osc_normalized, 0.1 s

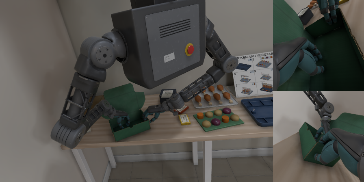R 220 -10 47, 33 40 -86, 53 68 51, 10, tips 15 39 122, 23 62 125, 7 67 127, -10 43 56. L 335 109 20, 0 0 -100, -9 100 0, 24, tips 15 -27 124, 24 -66 126, 6 -66 125, -10 -40 67. Base. Camera -523 441 680, 79 -44 -42, -55 -82 -18

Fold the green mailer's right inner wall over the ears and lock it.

[0.005, 0.002, -0.025, -0.030, 0.031, -0.007, 1.00, 0.003, 0.018, -0.005, 0.000, 0.000, 0.000, 0.000, 0.000, 0.000, 0.000, 0.000, 0.000, 0.000, 0.000, 0.000, 0.000, 0.000, 0.000, 0.44, 0.000, 0.000, 0.000, 0.000, 0.000, 0.000, 0.000, 0.000, 0.000, 0.000, 0.000, 0.000, 0.000, 0.000, 0.000]
